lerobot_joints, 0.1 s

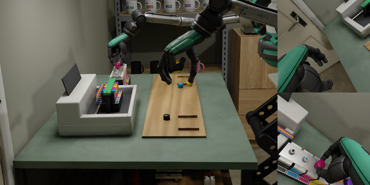R joints 84 37 -65 66 58 -66 26, 705 -241 142, -1 1 -100, 100 3 -1, 9, tips 15 30 124, 15 62 125, 7 45 62, -10 43 56, -22 42 51. L joints 106 102 -79 119 86 -72 18, 430 429 247, 0 0 -100, -100 0 0, 43, tips 15 -18 125, 24 -76 125, 6 -76 125, -10 -40 66, -21 -39 59. Torso joints 225. Base. Camera 433 1466 528, 10 -95 -29, -99 -9 -4
{"right_j1.pos": 84.1, "right_j2.pos": 37.1, "right_j3.pos": -65.4, "right_j4.pos": 66.4, "right_j5.pos": 58.5, "right_j6.pos": -65.9, "right_j7.pos": 25.6, "right_grip.pos": 9, "right_thumb_x.pos": 15.1, "right_thumb_y.pos": 29.8, "right_thumb_z.pos": 124.1, "right_index_x.pos": 15.3, "right_index_y.pos": 61.8, "right_index_z.pos": 125.3, "right_middle_x.pos": 6.7, "right_middle_y.pos": 45.4, "right_middle_z.pos": 62.4, "right_ring_x.pos": -10.5, "right_ring_y.pos": 42.7, "right_ring_z.pos": 55.9, "right_little_x.pos": -22.0, "right_little_y.pos": 41.6, "right_little_z.pos": 50.9, "left_j1.pos": 106.1, "left_j2.pos": 101.9, "left_j3.pos": -79.0, "left_j4.pos": 118.9, "left_j5.pos": 86.4, "left_j6.pos": -71.9, "left_j7.pos": 18.2, "left_grip.pos": 45, "left_thumb_x.pos": 14.8, "left_thumb_y.pos": -17.8, "left_thumb_z.pos": 124.6, "left_index_x.pos": 23.9, "left_index_y.pos": -75.6, "left_index_z.pos": 125.5, "left_middle_x.pos": 6.1, "left_middle_y.pos": -75.6, "left_middle_z.pos": 125.1, "left_ring_x.pos": -10.1, "left_ring_y.pos": -40.3, "left_ring_z.pos": 65.9, "left_little_x.pos": -21.5, "left_little_y.pos": -38.7, "left_little_z.pos": 59.2, "t1.pos": 225.3, "forward.pos": 0.0, "left.pos": 0.0, "turn_left.pos": 0.0}

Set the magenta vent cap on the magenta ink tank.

{"right_j1.pos": 83.1, "right_j2.pos": 37.3, "right_j3.pos": -65.5, "right_j4.pos": 66.7, "right_j5.pos": 58.0, "right_j6.pos": -65.0, "right_j7.pos": 25.9, "right_grip.pos": 0, "right_thumb_x.pos": 16.2, "right_thumb_y.pos": 47.2, "right_thumb_z.pos": 119.2, "right_index_x.pos": 18.1, "right_index_y.pos": 44.7, "right_index_z.pos": 119.3, "right_middle_x.pos": 6.7, "right_middle_y.pos": 44.7, "right_middle_z.pos": 63.1, "right_ring_x.pos": -10.7, "right_ring_y.pos": 43.0, "right_ring_z.pos": 55.6, "right_little_x.pos": -21.4, "right_little_y.pos": 40.8, "right_little_z.pos": 51.5, "left_j1.pos": 106.1, "left_j2.pos": 101.9, "left_j3.pos": -79.0, "left_j4.pos": 118.9, "left_j5.pos": 86.4, "left_j6.pos": -71.8, "left_j7.pos": 18.2, "left_grip.pos": 44, "left_thumb_x.pos": 14.9, "left_thumb_y.pos": -18.0, "left_thumb_z.pos": 124.6, "left_index_x.pos": 23.3, "left_index_y.pos": -75.2, "left_index_z.pos": 125.2, "left_middle_x.pos": 6.0, "left_middle_y.pos": -76.3, "left_middle_z.pos": 125.3, "left_ring_x.pos": -10.1, "left_ring_y.pos": -40.2, "left_ring_z.pos": 65.9, "left_little_x.pos": -21.2, "left_little_y.pos": -38.7, "left_little_z.pos": 59.3, "t1.pos": 225.3, "forward.pos": -0.1, "left.pos": 0.1, "turn_left.pos": 0.0}
